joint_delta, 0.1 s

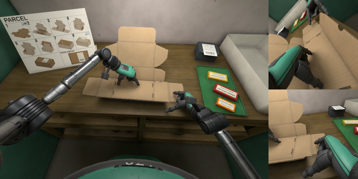R joints -21 28 -8 126 12 -40 65, 408 -161 29, 30 58 -76, 91 -42 3, 70, tips 15 -12 123, 15 102 125, 6 44 74, -10 40 66, -22 39 59. L joints 45 23 -46 72 75 -71 -62, 514 59 13, 1 -1 -100, -6 100 -1, 69, tips 12 11 123, 15 -101 125, 6 -44 75, -10 -40 66, -21 -39 60. Torso joints 295. Base. Head 3 50. Camera 104 4 540, 58 4 -81, 6 -100 0

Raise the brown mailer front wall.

R502491502492495503525501t500500500i500503499m500500499r500500500l501500499 L500494496480493507492485t499494501i498510502m500500501r500500500l500500500 B500500500
